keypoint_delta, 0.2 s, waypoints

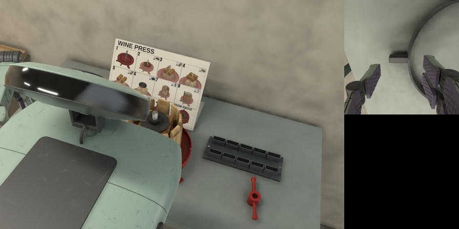R -530 989 953, 0 100 -1, 87 0 -49, 58. Base. Camera 1068, 4 72 69, 100 -6 0

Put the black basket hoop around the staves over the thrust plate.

R498535500499500501499500501
